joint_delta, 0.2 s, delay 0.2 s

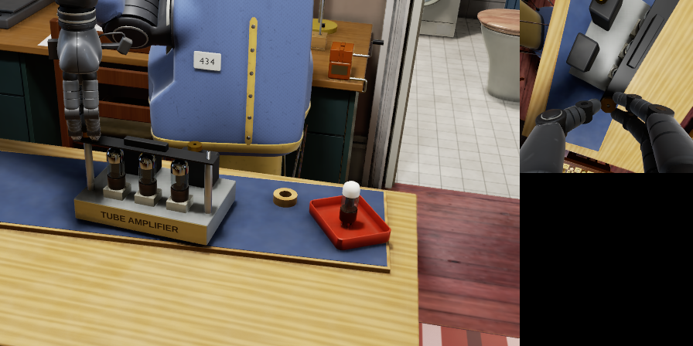R joints 144 41 -120 119 -79 37 152, 617 -238 189, 0 0 -100, 99 15 0, 17, tips 0 -20 176, 15 20 178, -15 19 178. Torso joints 453. Camera 1725 33 725, -87 3 -49, 1 100 5

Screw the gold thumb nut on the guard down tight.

R500499502497498504628510t500495500i500505500m500504500 T499
